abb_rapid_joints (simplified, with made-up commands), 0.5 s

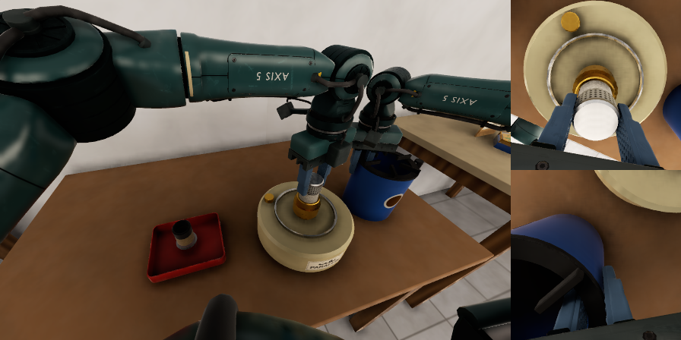R joints 115 59 -113 97 -79 89 59, 467 -341 120, -2 -4 -100, 41 91 -4, 16. L joints 114 -16 -99 68 -63 85 -75, 382 -171 167, 0 0 -100, 41 -91 0, 41. Torso joints 260. Base. Head -9 39. Camera 114 -13 439, 77 -12 -63, -15 -99 0
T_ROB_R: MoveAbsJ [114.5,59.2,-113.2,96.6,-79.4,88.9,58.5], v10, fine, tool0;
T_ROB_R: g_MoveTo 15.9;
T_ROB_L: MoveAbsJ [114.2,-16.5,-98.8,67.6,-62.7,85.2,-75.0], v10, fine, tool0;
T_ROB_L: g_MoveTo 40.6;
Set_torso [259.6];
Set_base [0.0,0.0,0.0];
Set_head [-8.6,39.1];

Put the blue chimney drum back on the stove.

T_ROB_R: MoveAbsJ [114.6,59.2,-113.2,96.6,-79.4,88.9,58.5], v10, fine, tool0;
T_ROB_R: g_MoveTo 0.1;
T_ROB_L: MoveAbsJ [114.3,-16.4,-98.7,67.6,-62.6,85.3,-75.0], v10, fine, tool0;
T_ROB_L: g_MoveTo 57.6;
Set_base [-0.1,0.1,0.0];
